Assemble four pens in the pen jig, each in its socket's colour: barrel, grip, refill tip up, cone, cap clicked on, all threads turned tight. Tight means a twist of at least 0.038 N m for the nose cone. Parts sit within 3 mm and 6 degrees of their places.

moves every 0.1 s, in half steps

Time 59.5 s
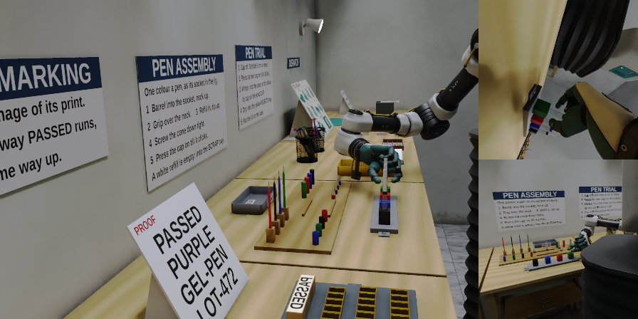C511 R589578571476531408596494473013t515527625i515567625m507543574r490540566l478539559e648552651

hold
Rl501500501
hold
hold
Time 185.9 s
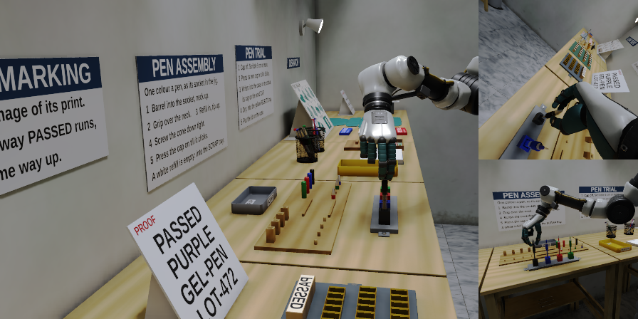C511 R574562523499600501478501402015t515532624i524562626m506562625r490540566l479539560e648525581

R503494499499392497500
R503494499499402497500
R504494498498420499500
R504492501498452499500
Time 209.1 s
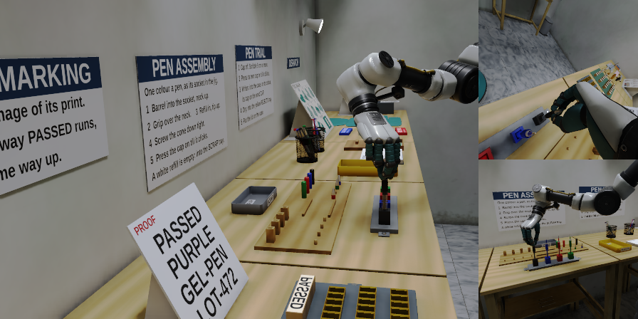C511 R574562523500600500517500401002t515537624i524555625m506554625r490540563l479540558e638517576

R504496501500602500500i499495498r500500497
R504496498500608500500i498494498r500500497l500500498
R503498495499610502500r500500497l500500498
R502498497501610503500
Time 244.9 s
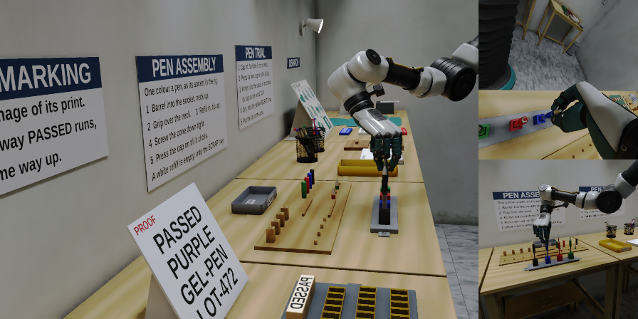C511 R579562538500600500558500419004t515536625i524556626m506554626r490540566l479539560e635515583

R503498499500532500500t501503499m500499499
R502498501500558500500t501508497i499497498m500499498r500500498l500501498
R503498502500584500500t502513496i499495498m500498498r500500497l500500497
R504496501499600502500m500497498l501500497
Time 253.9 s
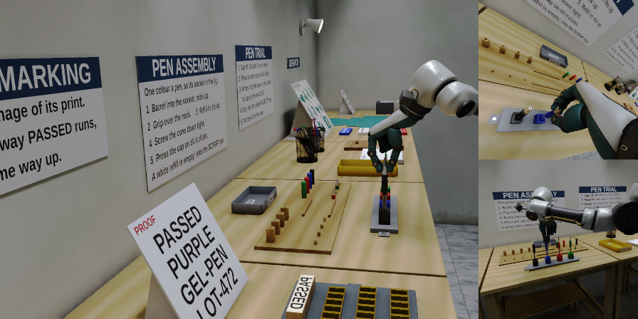C511 R579562538501600500425501566006t514536625i524557626m506555625r489543556l478541551e666530562

R502496501499388502500t500494499i499507499m500508500r500498504l500499504
R501496498499388502500t501497500i500504500m500504501r501497505l500499503
R503498499499388502500t501500500i500501500r500499506l501499505
R503498499500388500500i500499500r500500504
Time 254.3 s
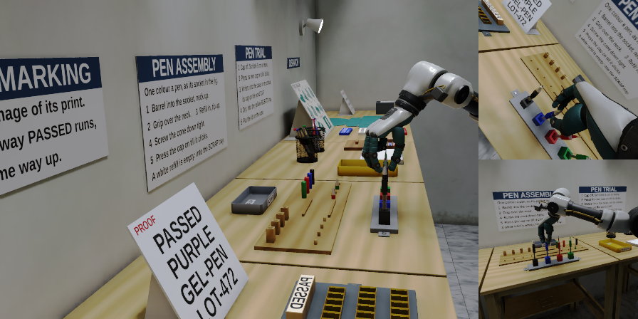C511 R579562539500600500400500493017t515531624i524563625m506562625r490540561l478540555e670536579

R503498499500388500500t500501500r500500504l500500503
R501496498500386500500l500500502
R501496498498388499500r500500502
R501496498498388499500l501500501
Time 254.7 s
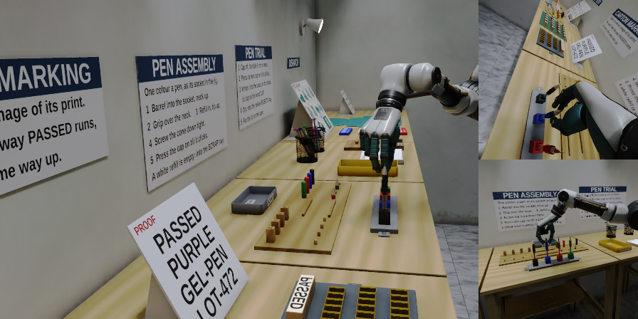C511 R579562539500600501444501417015t515532624i524562625m506562626r490540565l478540558e660532597

R503496499498388499500r500500501l501500501
R503496499499388497500
R501496498499388497500
R501496498499388497500l500499501
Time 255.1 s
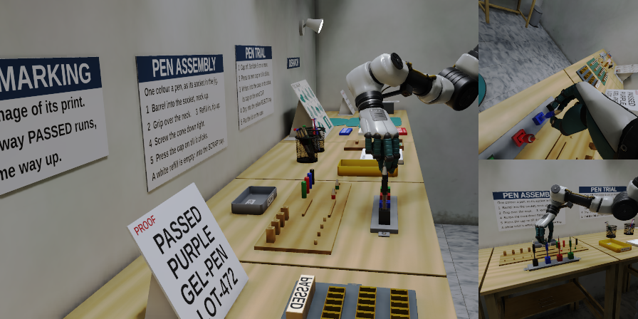C511 R579562539499600501519501402015t515532624i524562625m506562626r490540566l479540559e644523597

R501496498499392497500
R503494499498414499500
R506492499498452499500
hold
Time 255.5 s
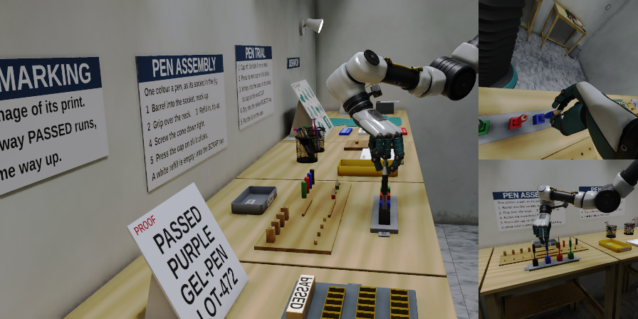C511 R579562538500600500564500423015t515532624i524562625m506562626r490540566l479539560e635515583

hold
hold
hold
hold
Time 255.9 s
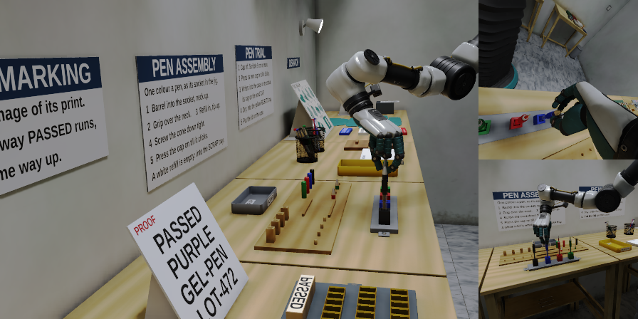C511 R579562539500600500564500423015t515532624i524562625m506562626r490540566l479539560e635514582

R501498498500504500500t500504500i500496500m500494499
R503498499500506500500
R502498501502506501500i500496500m500495500
R503496499502506501500t500503500i500495500m500496500
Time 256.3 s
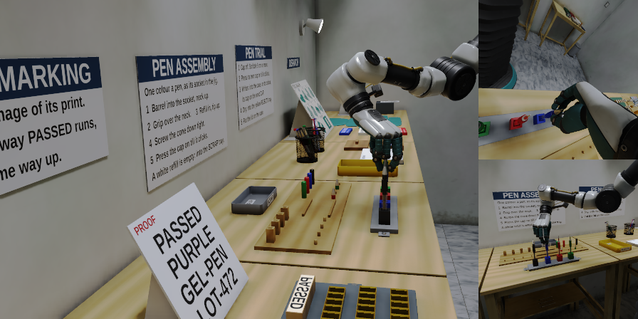C511 R579562539500600500561500421007t515535624i524558625m506556625r490540566l479539560e635515583

R503496499500506500500t500503500m500496500
R504498501500512500500t500504500i500495500m500495500
R504498501500532500500t500501500i499499500m500499500
R504498501500558500500t501506498i499497499m500499499r500500499l500501499
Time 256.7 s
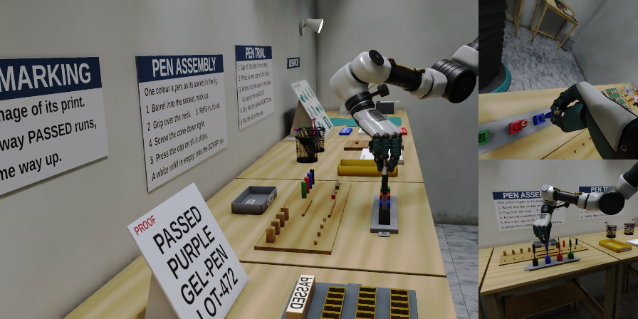C511 R579562538500600500547500412004t514536625i524556626m506554626r490540566l479539560e637517586

R503498502500584500500t502510497i499496498m500498498r500500497l501500497
R503498499500602500500t502512496i499495498m499496498
R503496499499608502500i499494498m499495498r500500497l501501497
R504496498499610502500i498493498r500500497l501501497
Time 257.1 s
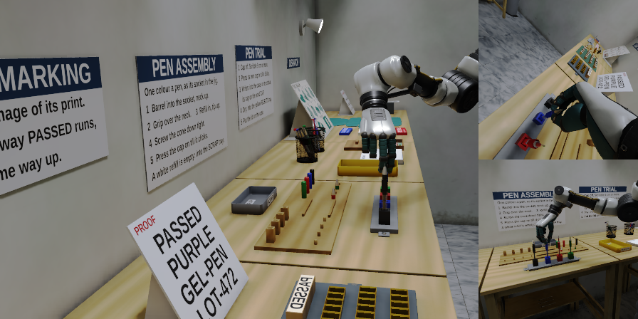C511 R579562539500600501479501402001t514538624i524556626m506553625r490540563l479540556e648525600

R504496498499612502500
R502496497499612502500i498493497r500500497l500500498
R501498498502612501500
R501498498502612501500r500501497l500500498
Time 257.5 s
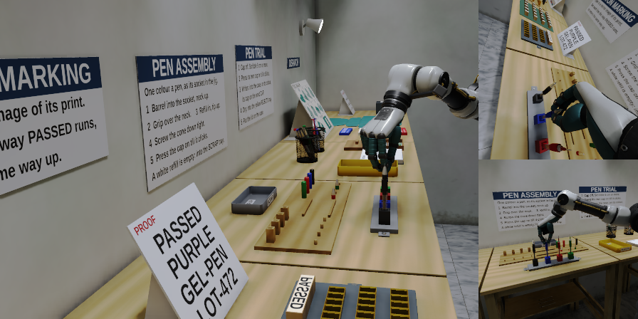C511 R579562539501600499416500446000t514538624i524555625m505552624r490540560l479540554e663534594

R501496498502610501500
R501496498502612501500
R501496498503610499500r500501498l500501499
R502498497503612499500
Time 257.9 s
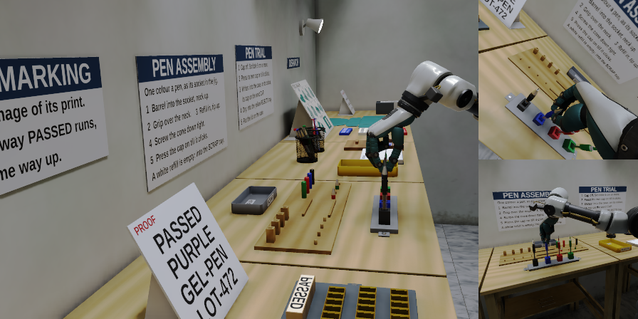C511 R579562539501600498402501521000t514538624i524555625m505552624r490541557l479540552e671535575

R501498498503612499500
R501496498503610499500r499501499l500501499
R501496498503608499500
R501496498503596499500
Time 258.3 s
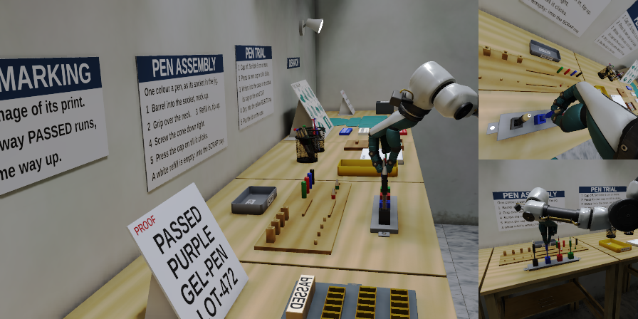C511 R579562539500600499437501578000t514538624i524555625m505552624r490542556l478542551e663528559

R503494499503560499500
R503494499503526499500
hold
R504494501501500498500
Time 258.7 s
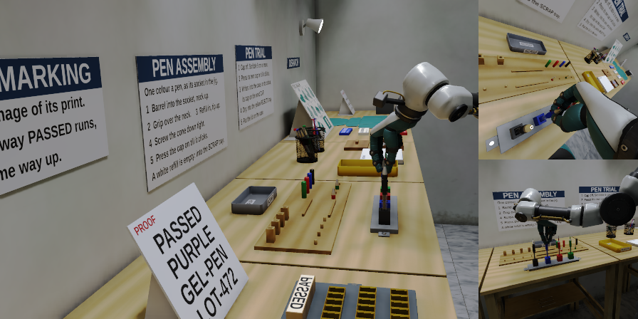C511 R579562538500600500461500592000t514538624i524555625m505552624r490542556l478542551e658524555

hold
R503496499
R501498498500486500500t501506499i499496499m500499500
R503496499500460500500t500501500i500499500m500499500
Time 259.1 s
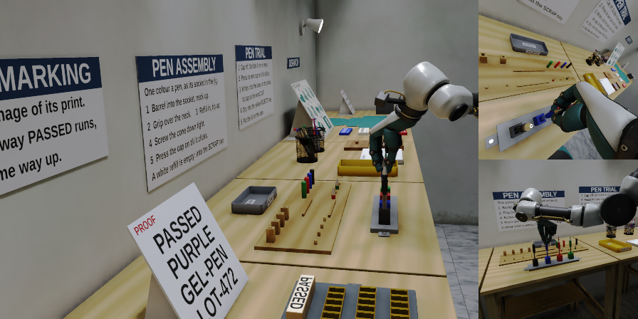C511 R579562538500600500457500590001t514538624i524555625m505552625r490542556l478542551e659524555

R503496499500430500500t500498500i500502500m500502500
R503498499500406500500t500496500i500504500m500504500
R503496502500394500500t500495500i500506500m500509500r500499502l500499501
R503496502499388502500t500495500i500505500m500509501r500499504l500498504
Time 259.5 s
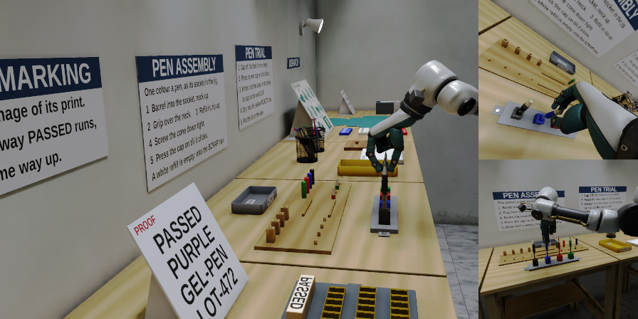C511 R579562539501600500414501550009t514534624i524559626m505556625r490542556l478541551e668532565

R503496499499388502500t501498500i500503500l500499503
R503496499500388500500m501502500r500499506l501499505
R501496498500386500500
R501496498500386500500i500499500r500499505l500500503
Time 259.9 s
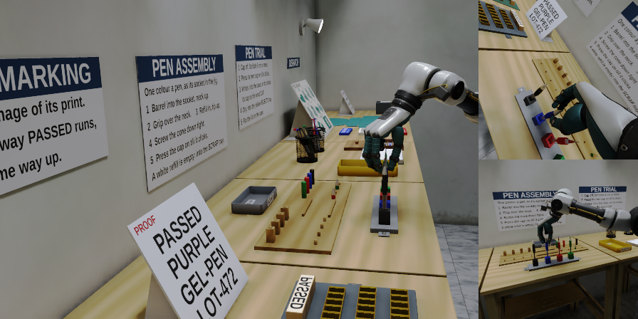C511 R579562539500600501404500473015t515532624i524562626m506562625r490541563l478540557e669536584

R502498497498388499500r500500502l500500502
R504498498498386499500r500500502
R503496499498390499500
R500496500498394499500l501500501
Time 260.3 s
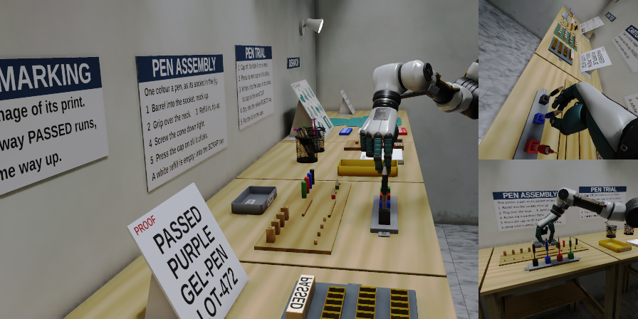C511 R579562538499600501452501412015t515532624i524561626m506562625r490540566l478540559e656530600

R500496500498416499500
R501494498498454499500
hold
R504496501499498497500
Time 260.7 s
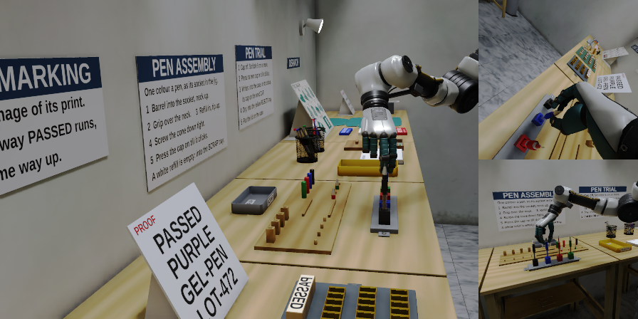C511 R579562538499600500489500401015t515532624i524561626m506562625r490540566l479540559e648525600

hold
hold
hold
hold
R501498498500502500500t500505500i500494500m500496500
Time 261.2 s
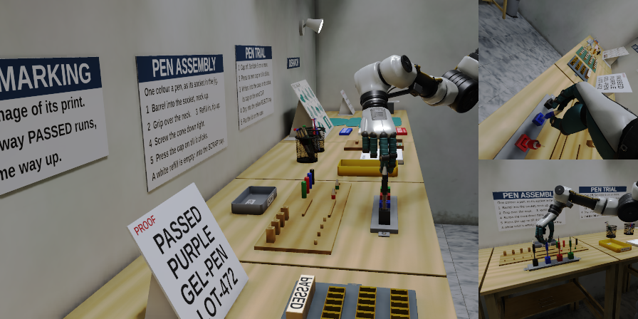C511 R579562539500600500489500401015t515532624i524561626m506562625r490540566l479540559e648525600

R503498499500504500500
R503498499500506500500t500505500i500494499m500496500
R503498499502506501500t500505500i499493499m500495500
R503498499502504501500t500501500
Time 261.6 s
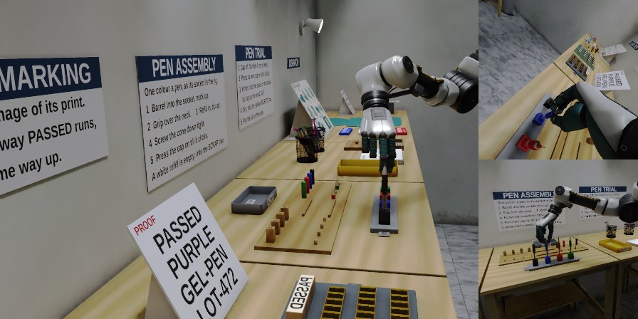C511 R579562539500600500485500401004t515536625i524554626m507556625r490540566l479540559e649525600

R503498499500508500500t500499500i499500500m500498500
R503498499500526500500t501506498i499499499
R503498499500546500500t501512496i499498498m500498498r500500497l500500498
R504498498500566500500t502515495i499495498m499497498
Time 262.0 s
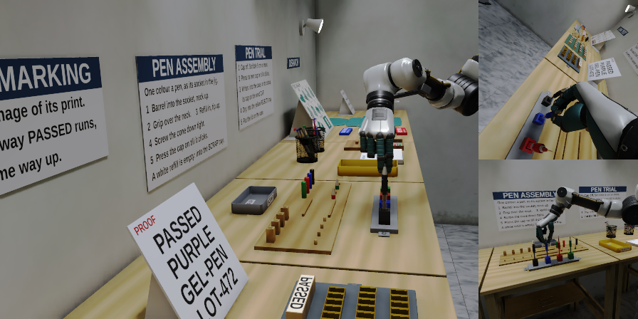C511 R579562539500600500462500407003t515538624i524554625m507556625r490540565l479540558e652527601

R503498499500580500500t501512496m499495497r500500497l501500497
R503496499500586500500r500500497
R501496498502588501500t501510497l501501498
R501496498502588501500i499495498r500500497l500500498
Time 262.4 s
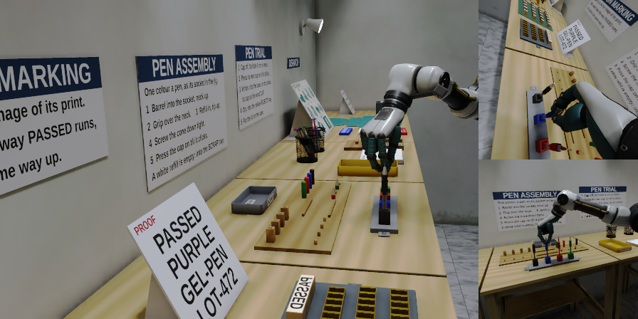C511 R579562539501600500416501445001t514539624i524553625m506557625r490540561l479540555e663534594

R501496498502588501500
R501496498502588501500t504510497r500501497l500500498
R499496497502586501500
R501496498502586501500
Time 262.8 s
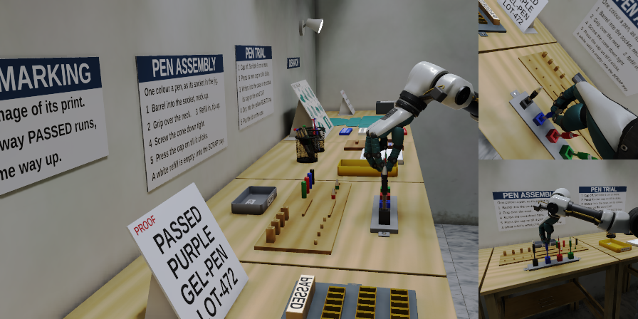C511 R579562539501600499400501504001t512539624i524552624m506557625r490541558l479540553e670536578

R501496498503588499500i499497499m500494497r500501498l500501498
R501496498503586499500
R501496498502578501500
R501496498502548501500t506510497i499499500m500492497r500501499l500501499
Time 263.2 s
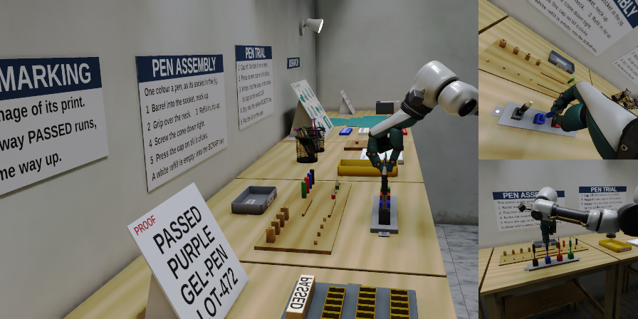C511 R579562538500600500418500557000t512539624i523551624m506558625r490542557l478541551e668532565

hold
R502496501
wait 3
Rt503507498m499493497
Rt501502499m500498499
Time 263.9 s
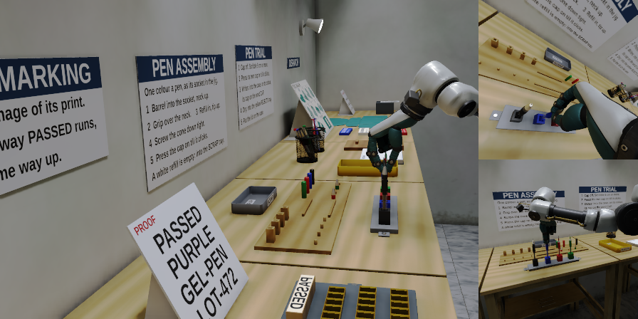C511 R579562538500600500419500559000t515539624i523550624m506558626r490542556l478542551e667531563

Rt500499500i500501500m500501500
Rt500497500i500504500m500503500
Rt500495500i500506500m500505500
Rt500492500i501513501m500507499r500500503l500498504
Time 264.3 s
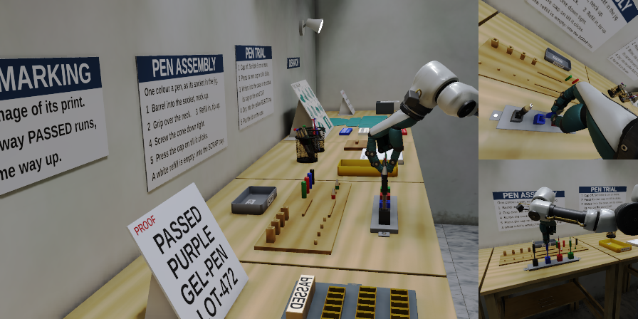C511 R579562538500600500419500559008t515535624i523554624m506562626r490542556l478542551e667531563

Rt500494500i501514501r500499504l500499503
Ri501510501m500501500r500500505l501498506
R503492499i500502500m500498500r500499504l500500503
R503476499i500498500r499500503l500500503
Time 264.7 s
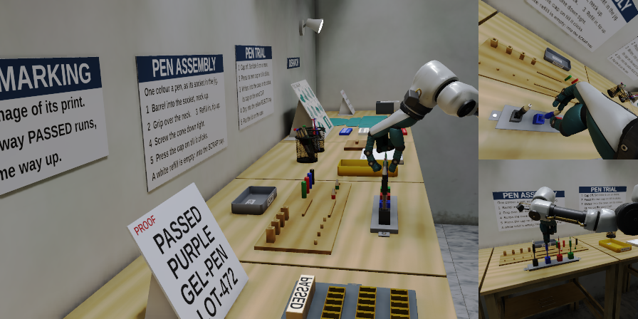C511 R579561539500600500420500559019t515531624i524565625m506565625r490542562l478540557e667531563

R503456499l500500502
R498440506500494500500m500499500r500500502
R493436514499486502500
R488456526499474502500r500500502l501500501
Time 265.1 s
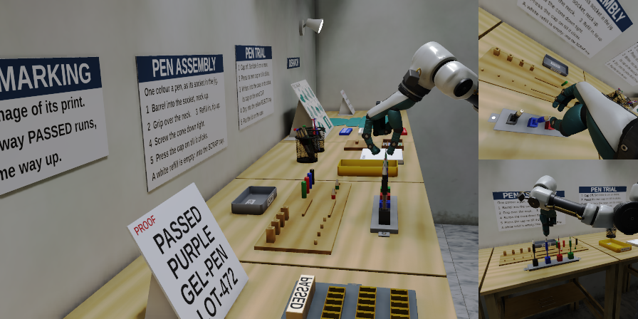C511 R578550540500600500416500554018t515530624i524563625m506563625r490541564l478540558e665530563

R484482535500466500500r500499501
R483498539502462501500r500499501
R483500539501462503500r500499501l500499501
R483500537499462502500
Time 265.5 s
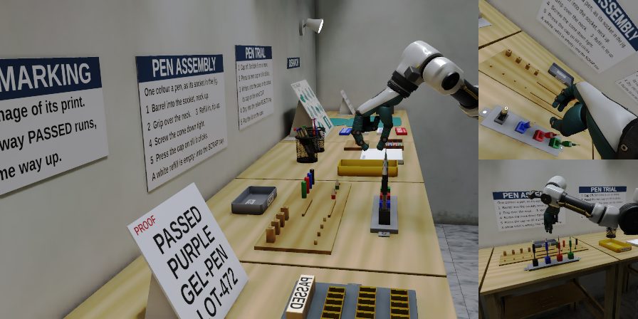C511 R573550548499600500404499530018t515530624i524563625m506563625r490540566l479539559e663533575

R483498537499462502500
R483498537501462503500
R482500538501464503500
R482502538499464502500
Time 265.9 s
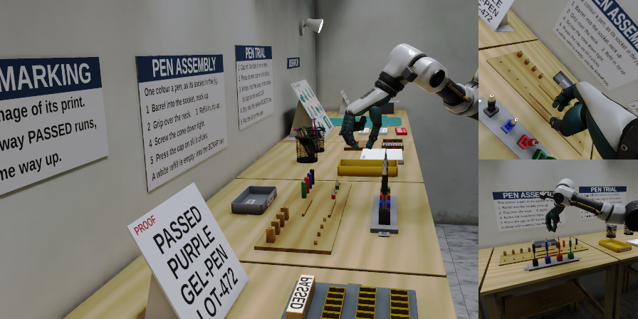C511 R569551556498600500400498503018t515530624i524563625m506563625r490540566l478539560e659532592

R482508538499462502500
R482518538499462502500
R483526537499462502500
R482536538499462502500
